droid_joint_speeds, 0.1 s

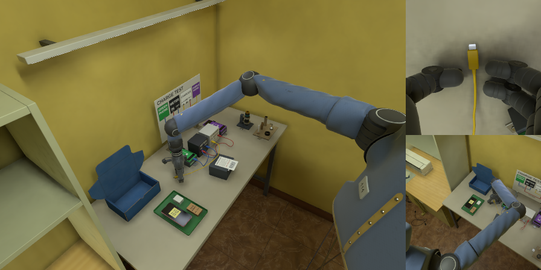R joints 90 41 -114 76 -67 5 -166, 875 -396 4, 0 0 -100, 39 -92 0, 25, tips 0 -24 158, 15 24 160, -15 24 159. Torso joints 738. Base. Camera 502 498 1047, 19 -76 -62, -98 -21 -4

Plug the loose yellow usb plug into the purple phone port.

[0.00, 0.00, 0.00, 0.00, 0.00, 0.00, 0.00, 0.85, 0.000, 0.024, -0.002, 0.000, 0.000, 0.000, 0.000, 0.000, 0.000, 0.000, 0.000, 0.000, 0.00]
